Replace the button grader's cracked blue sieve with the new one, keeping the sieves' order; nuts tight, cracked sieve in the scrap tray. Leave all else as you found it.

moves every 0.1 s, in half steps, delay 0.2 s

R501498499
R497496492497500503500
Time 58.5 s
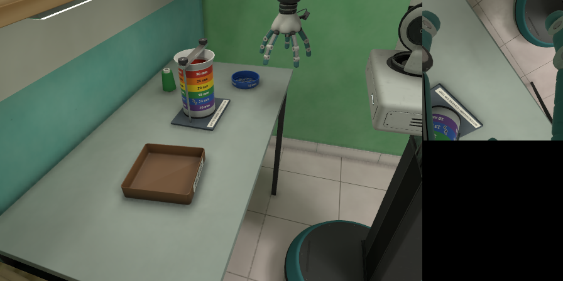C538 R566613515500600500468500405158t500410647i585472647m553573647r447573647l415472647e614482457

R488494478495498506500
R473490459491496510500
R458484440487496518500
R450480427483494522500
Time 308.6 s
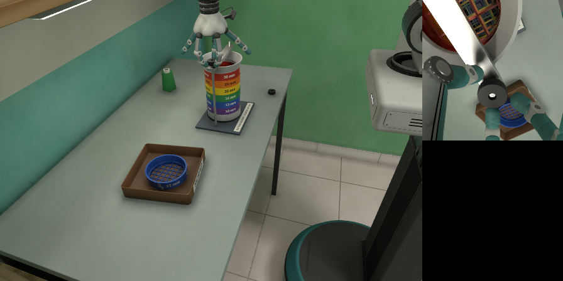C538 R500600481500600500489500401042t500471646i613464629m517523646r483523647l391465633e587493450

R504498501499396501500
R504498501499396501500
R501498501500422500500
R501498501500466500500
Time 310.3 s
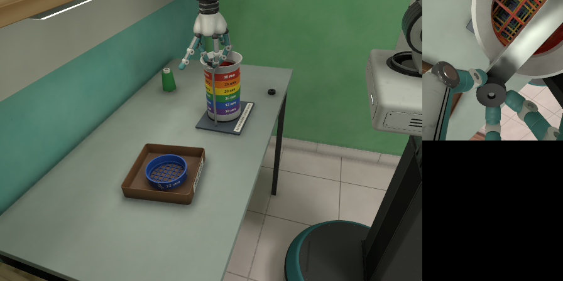C538 R500600481501600500574499433028t500477646i612464629m513517646r488518647l391465633e587493450

R504498501500606500500i494502505r503491496l506502505
R504498501500606500500i494502505l506502504
R503498500500606500500i494502504l505501504
R501498501500606500500i494502504l504501503
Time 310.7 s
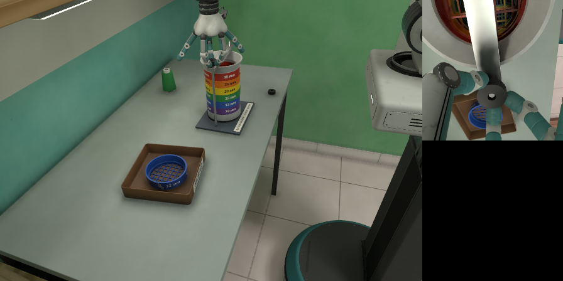C538 R500600481500600499495499400026t500479646i604466637m512517645r488518646l397467638e587493450

R503498503500604500500i494502504l504501503
R503498503500604500500i493502504l502501501
R503498503500606500500i493502504l500500499
R504498501500606500500
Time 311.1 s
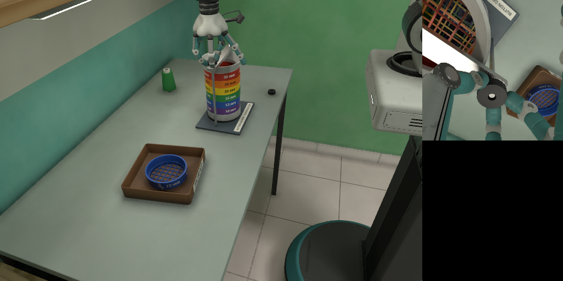C538 R500600481500600500425500434026t500479646i597468641m512517645r488518646l402468641e587493450

R504498501500606500500i496502502r503490496
R503498503500606500500
R503498503500606500500
R504498501500604500500
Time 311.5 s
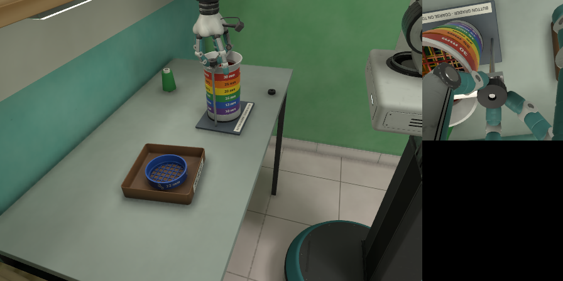C538 R500600481500600500400500498026t500479646i591470644m512517645r488519646l405469643e587493450

R504498501500604500500
R504498501500606500500i499500501r502489495
R504498501500606500500
R506498503499606499500
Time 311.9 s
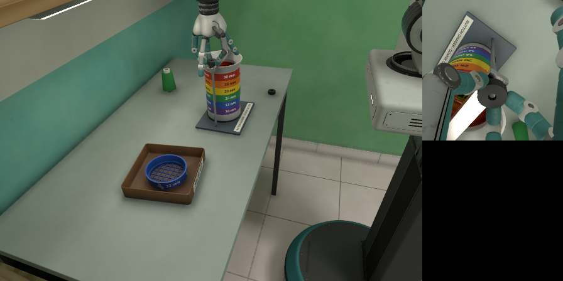C538 R500601481500600500436500577026t500479646i590471645m512517645r488518646l405469643e587493450

R506498503499606501500
R504498501500606500500
R504498501500604500500i501500499
R504498501500604500500
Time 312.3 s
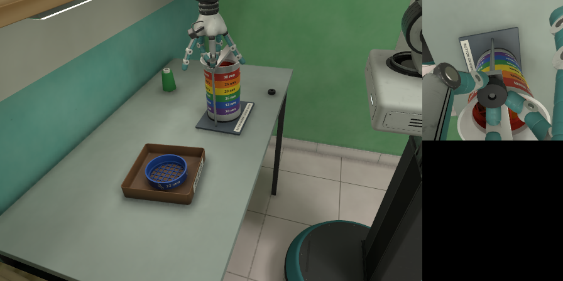C538 R500601481500600500500500600026t500479646i590471645m512517645r488518646l405469643e587493450

R506498500500606500500
R506498500500606500500i499500500m497496498
R506498500500606500500
R504498501500606500500
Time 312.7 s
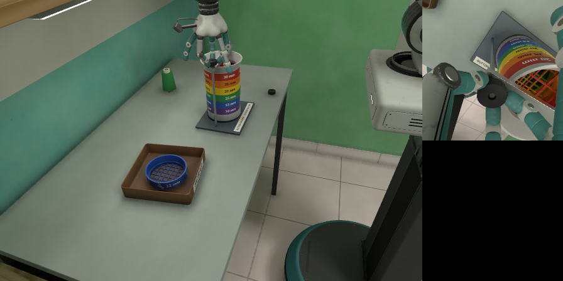C538 R500601481500600500572500570026t500479646i590471645m512517645r488518646l405469643e587493450

R504498501500606500500
R504498498500592500500
R503498500500552500500
R503498500
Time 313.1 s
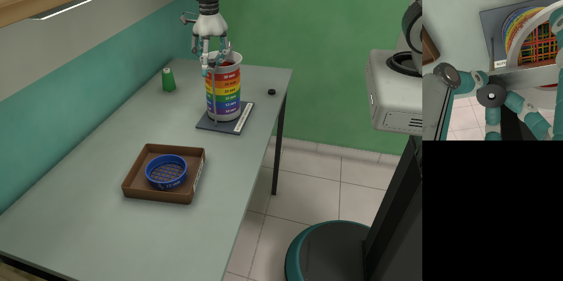C538 R500601482500600500600500491026t500479646i589471645m512517645r488518646l405469643e587493450

Rr501490495
Rt500507497m499499500r500492497
Rt500505498m500499500r500495498l497499498
Rt500501500m500499500r501499500l499500500
R503498500500496500500t500500499m500500499r501500500
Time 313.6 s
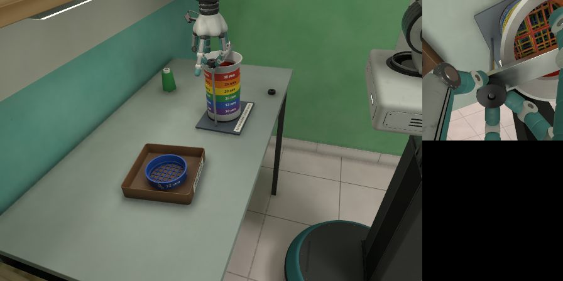C538 R500601482500600500599500484027t500479646i589471645m512517646r487518646l405469643e587493450

R504498498500492500500t500500499r500501500
R504498498500476500500t500499500m501501500
R503498500499440501500t500499500m501501500r499501500l501500500
R503498500499410501500t500496500i504499498m503504500r497503500l497499498
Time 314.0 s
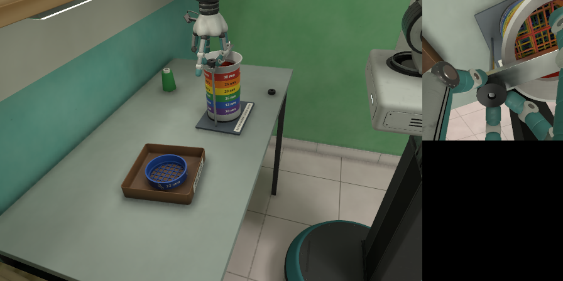C538 R500601481500600500600500493029t500477646i589471645m513518645r487519646l405469643e587493450

R503498500500398500500t500494500i512496494m504505501r496504500l491497494
R501496501500394500500t500496500i516495491m504505501l488496492
R501498501500394500500i515495490m502503501l488496491
R503498503500396500500i510497492l492497493
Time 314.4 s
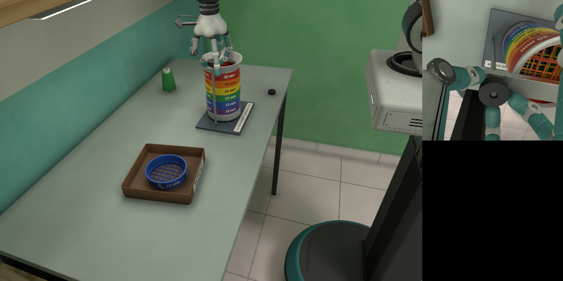C538 R500600481500600500585500553038t500472646i597469642m515522646r484522646l399467640e587493450

R504498501500396500500i508497493l493498494
R504498501499394501500
R503498500499394501500i504499497l497499497
R501498501500396500500
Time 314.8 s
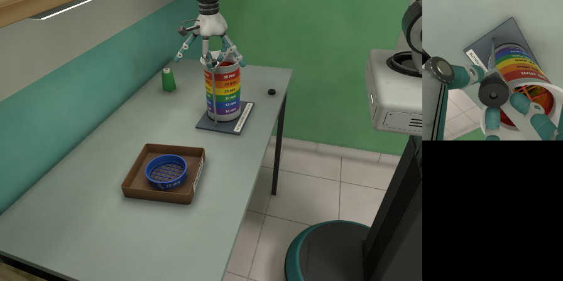C538 R500600481500600500511500599041t500471646i611464631m517524646r483523646l389464631e587493450

R501498501500396500500i501500499
R503498503500394500500l498499498
R504498501500394500500
R504498501500396500500i502499498
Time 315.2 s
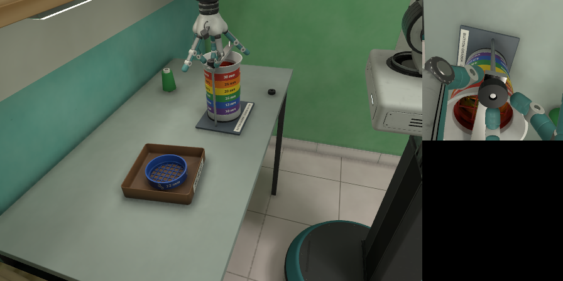C538 R500600481500600500445500583042t500471646i612464630m517524646r483523646l389464631e587493450

R503498500500396500500i503499497l499500499
R501498501500396500500
R501498501500394500500i501500499
R504498501499394501500i501500499
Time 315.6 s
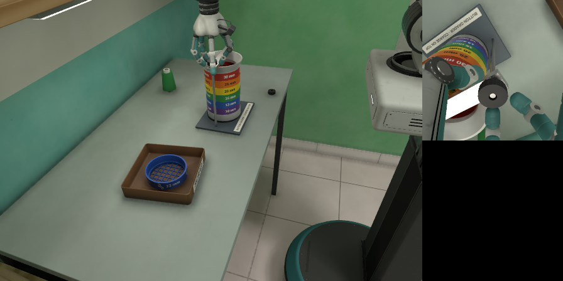C538 R500600481500600500402500519042t500471646i612464630m517524646r483523646l388463630e587493450

R504498501499396501500l498499498
R504498501500396500500i502499498
R501498501500394500500
R501500501500394500500
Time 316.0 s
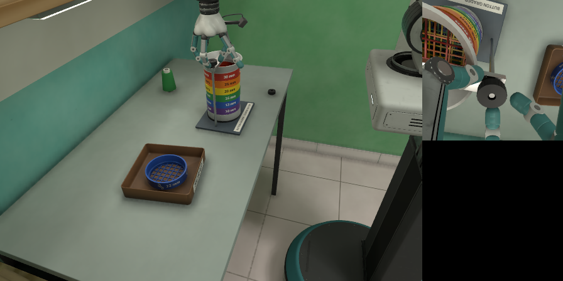C538 R500600481500600499418500443042t500471646i611464631m517524646r483523646l388464630e587493450

R504500501501396501500i501500499
R504498501501396501500
R503496500500396500500
R503498500500394500500
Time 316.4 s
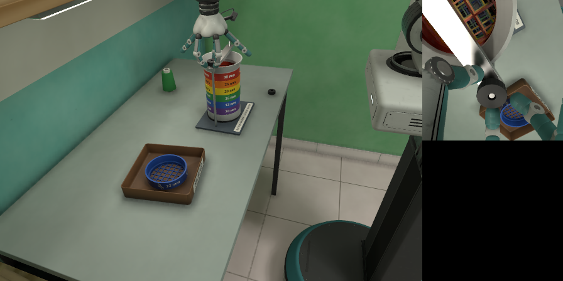C538 R500601481500600500483500401042t500471646i612464630m517524646r483523646l387463629e587493450

R503498500499394501500i502499498
R503498503499396501500
R503498503500398500500
R503498500500430500500i500500499
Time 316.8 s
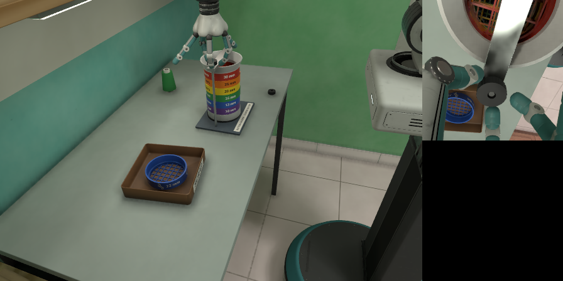C538 R500600481500600500566500425042t500471646i612464630m517524646r483523646l387463629e587493450

R503498500
R504498501500496500500
hold
Rt500501500i501500500m500499500r500499500
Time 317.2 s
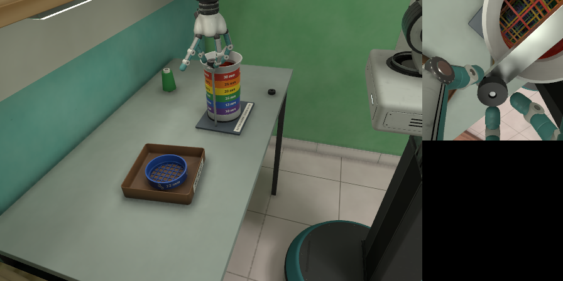C538 R500600481500600500586500449042t500471646i612464629m517524646r483523646l387463629e587493450

R501498501t500504500m498497500r502497500
R502498504t500505500m498496500r503496500
R503498503500502500500t500505500m497496500r503496500
Rt500505500m497496500r503496500
R503498500500506500500t500504500m497496500r503496500
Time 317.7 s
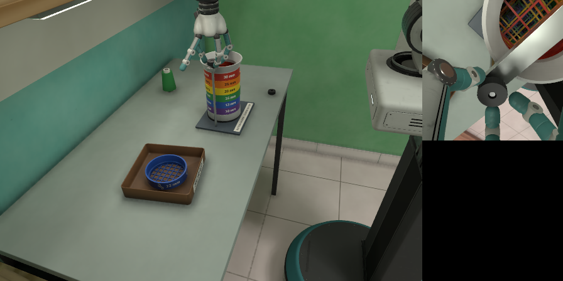C538 R500600481500600500586500449036t500474646i614463629m516522646r485521647l387463629e586493450

R504500501500510500500t500501500m500499500r501499500l501500500
R504500501500542500500t500504497i499500501m498498498r502498498l502501502
R504500501500580500500t500508496i495501504m496495497r503495497l504502504
R503500503500600500500t500511495i493502506m495494496r505493496l505502505
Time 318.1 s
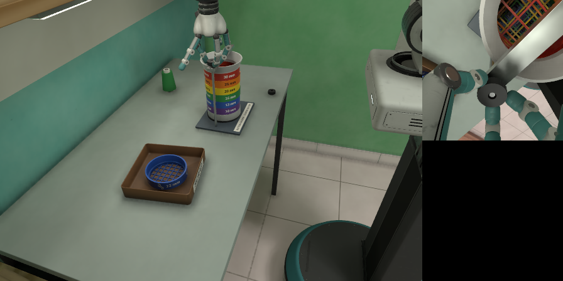C538 R500600481500600500584500445029t500477647i613464629m514518647r487518647l387463629e586493450

R503498503500604500500t500510495i494502505l507502505
R504498501500606500500t500510495i494502505m495493496r505493496l507502505
R503498500500606500500i494502505l506502505
R503498500500606500500i494502505l506502504
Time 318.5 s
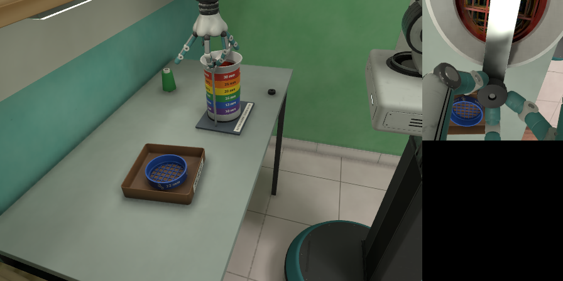C538 R500601481500600500521500402027t500479646i606465635m512518646r488517646l396466637e587493451

R504498501500606500500i494502504l506502504
R503498503500604500500i497501502
R503498503500604500500m496492496r505492496l504501502
R503498503500606500500i498501501
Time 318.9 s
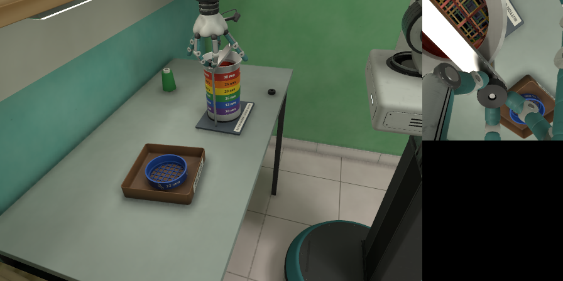C538 R500601481500600500453500412027t500479646i600467640m512518646r488517646l402468641e587493450

R503498503500606500500l503501502
R504498501500606500500i497501501l504501502
R504498501500606500500i497501502m495493496l503501501
R503498503500604500500i496501502
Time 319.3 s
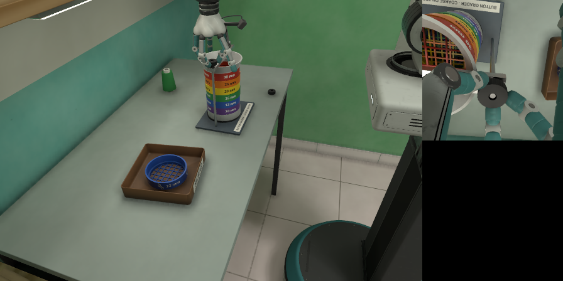C538 R500601481500600500404500472026t500479646i597469642m513518646r488517646l406469643e587493450

R503498503500604500500t500509496i496501502l502501501
R504498501500606500500
R504498501500606500500
R504498501500606500500i498501501m494493496
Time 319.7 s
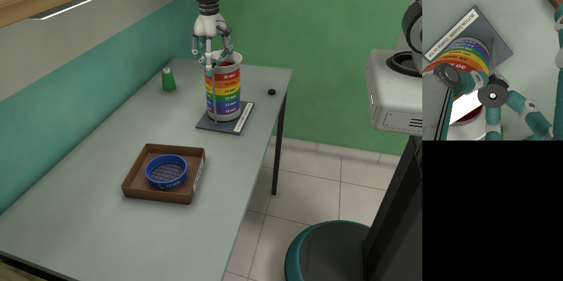C538 R500601481500600500413500549026t500479646i593470644m513518646r488517646l409470644e587493450

R504498501500606500500
R504498501500606500500
R504498501499604501500
R504498501499604501500
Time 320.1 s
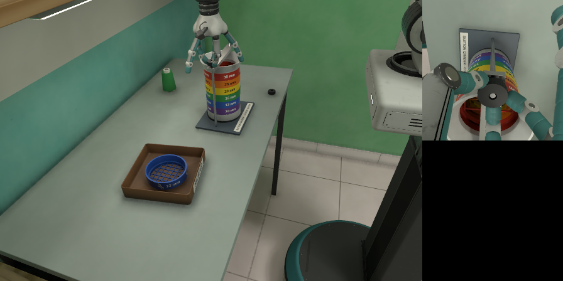C538 R500601481500600500475500597026t500479646i591471645m513518646r488517646l411471645e586493450

R504498501500606500500
R504498501500606500500
R504498501500606500500
R504498501500606500500
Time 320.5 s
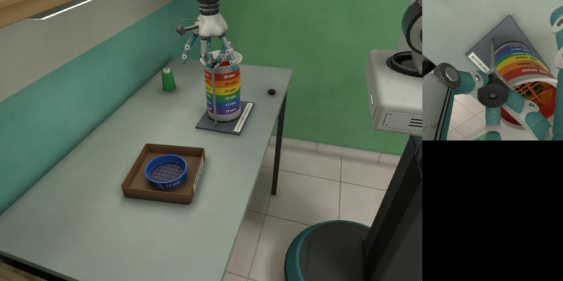C538 R500601481500600500560500580026t500479646i590471645m513517646r488517646l411471645e587493450

R504498501500604500500
R504498501500604500500
R504498501500586500500
R503498503500544500500
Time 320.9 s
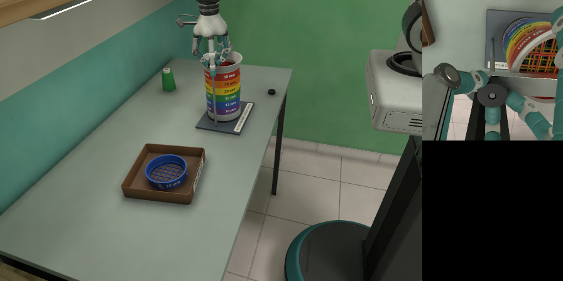C538 R500601481500600500597500523026t500479646i590471645m513517646r488517646l411471645e587493450

R501498501500512500500
hold
hold
R504498501500498500500t500506497m498496498r502496498
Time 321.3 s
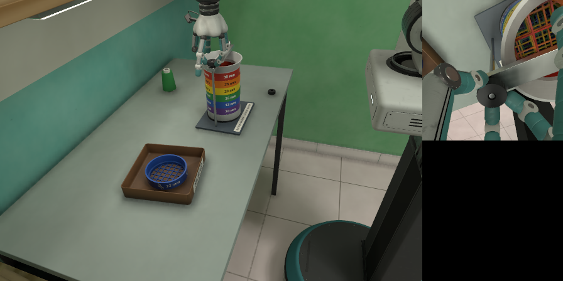C538 R500601481500600500599500484026t500479646i590471645m512517646r488517646l411471645e587493450

R504498501500496500500t500501500m500499500r500499500
R503498500500492500500t500499500m500501500r500501500
R503498500500482500500m500501500r500501500
R503498500500448500500t500499500m501501500
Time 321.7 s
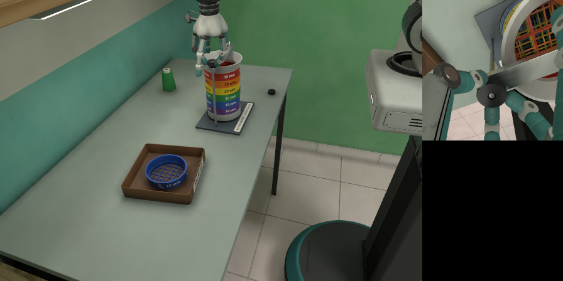C538 R500601481500600500599500487028t500477647i590471645m513518646r487517646l411471645e587493450

R503498500500414500500r499501500
R503498503500398500500t500496500m503503500r497504500
R503498503500396500500t500495500i511496494m503504500r497505500l489496494
R504498501500396500500i513496492r497505500l483494489
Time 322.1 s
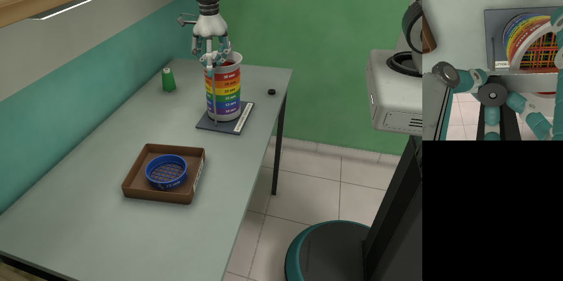C538 R500601481500600500595500532031t500476647i590471645m514519646r486518646l411471645e587493450

R503498500500396500500i513496492l484495489
R501498501499394501500i511496492m501501500l489497491
R501498501499394501500i510497492l492498493
R504498501500396500500l494498495
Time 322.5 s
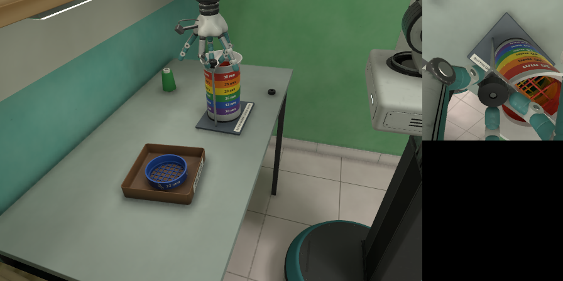C538 R500601481500600500544500590041t500472647i604467637m516523646r483523646l395466635e587493450

R504498501500396500500i504499496l497499498
R503498500500394500500l498499499
R501498501500394500500i502499497
R503498503500396500500i502499498
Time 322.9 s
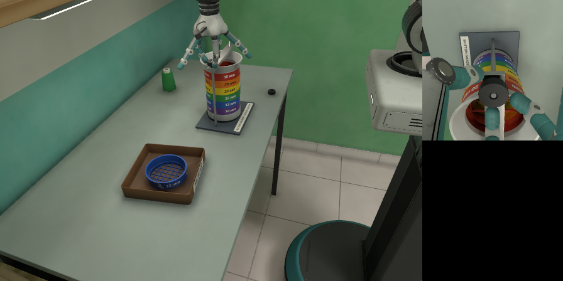C538 R500601481500600500457500590041t500472647i610465632m517523646r483524646l388464629e587493450

R503498503500396500500i502499498
R504498501500396500500
R503498500500394500500i504499496
R503500500500394500500l499500499
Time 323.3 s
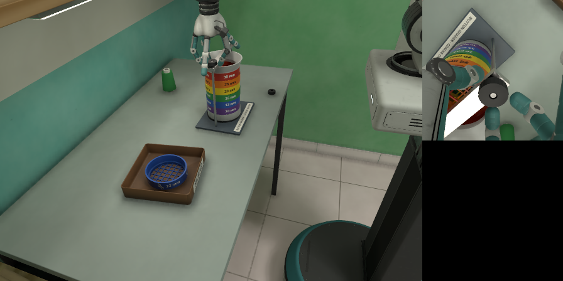C538 R500601481500600500409500542041t500472647i609465633m517523646r483524646l388464630e587493450

R503500500500396500500
R504498501500396500500
R503498503500394500500
R501498501499394501500l498499498
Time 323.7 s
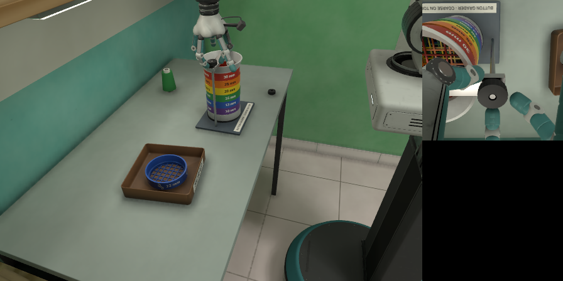C538 R500601481500600500407500464041t500472647i610465632m517523646r483524646l389464631e586493450

R503498500499396501500
R504498501500396500500
R504498501500396500500
R501498501500394500500
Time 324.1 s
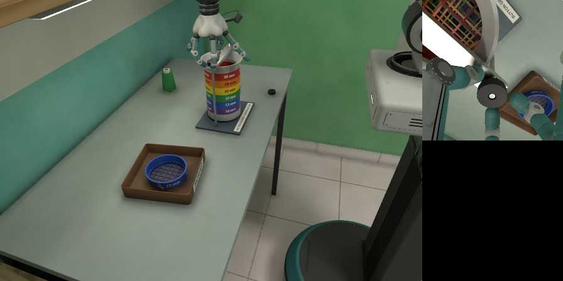C538 R500601481500600499460499408041t500472647i610465632m517523646r483524646l387463629e586493451

R501498501501394501500
R503498500501396501500
R504498501499396501500
R504498501499396501500
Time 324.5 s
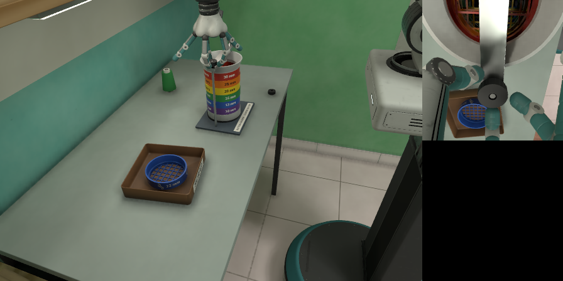C538 R500601481500600500538500407041t500472647i610465632m517523646r483524646l387463629e586493450

R503498503500422500500
R501498501500464500500
hold
hold
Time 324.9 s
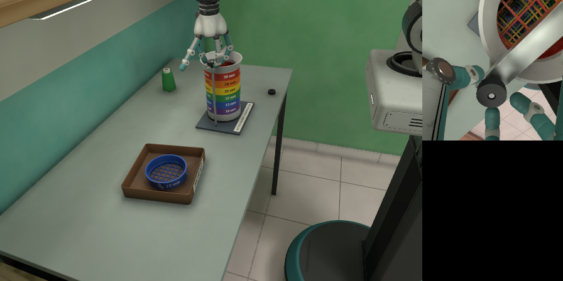C538 R500601481500600500586500450041t500472647i610465632m517523646r483524646l387463629e586493451

R504498501t500501499
R504498501500502500500t500505499m498498500r502497500
Rt500505500m498497500r504495500
R503498500500502500500r503497500
Rt500504500m498497500r503496500
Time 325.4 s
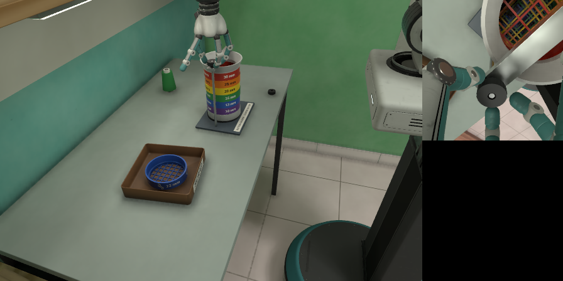C538 R500601481500600500586500449038t500475646i610465632m516522646r483522646l387463629e586493451

R504498501500506500500t500504500m498497500r503496500
R504498501500516500500t500500499m498497500
R504498501500550500500t500499500m498497501r500499500
R504498501500586500500t500505498i503499497m499498499r502497498l501500501
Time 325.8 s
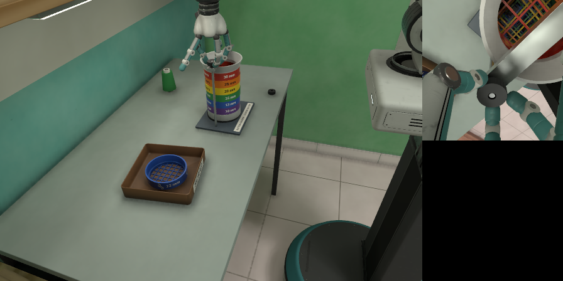C538 R500601481500600500583500444029t500477647i610465632m513519646r487518647l387463629e587493450

R503498503500602500500t500510496i500499500m497496497r504494496l504501503
R501498501500604500500t500513494i496501503m495494495r506492495l507502506
R503498500500604500500t500511495i494502505l506502505
R503498500500606500500i494502505l506502505
